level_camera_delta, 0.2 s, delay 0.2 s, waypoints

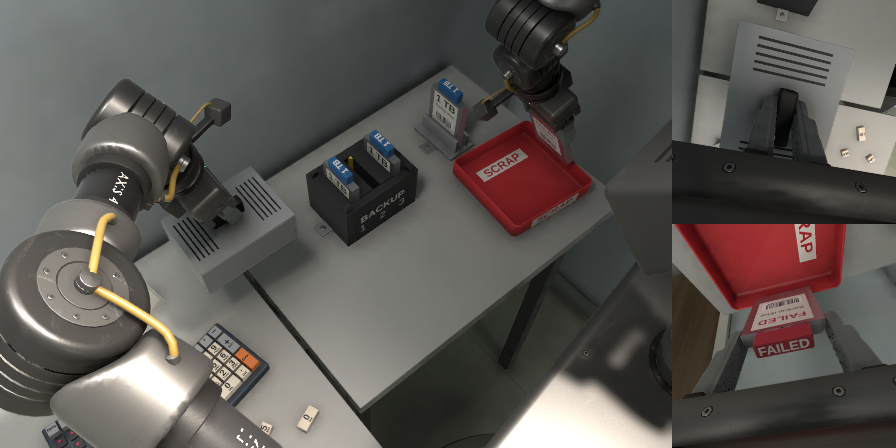R 300 824 723, 35 91 22, -53 0 85, 75. L -179 737 508, 27 94 21, 61 0 -79, 15. Camera 968, -4 84 55, 100 5 0

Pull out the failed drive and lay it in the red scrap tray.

R499519499500500500496 L500500500500499500485
